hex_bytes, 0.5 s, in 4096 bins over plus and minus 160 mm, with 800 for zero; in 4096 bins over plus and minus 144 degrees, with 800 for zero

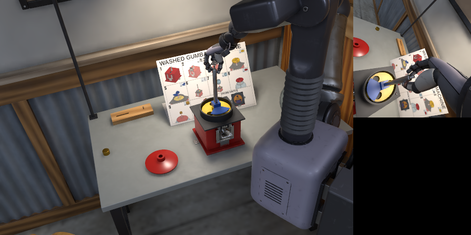R 73 624 1067, 1 100 0, -79 1 62, 21, tips 13 23 104, 20 56 106, 5 56 105, -9 34 56. Base. Camera 1715, -7 61 79, 99 11 0

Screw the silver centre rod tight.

7F47F380B7FE7FD4C3BC8800800800800800800800800800800800800800800800
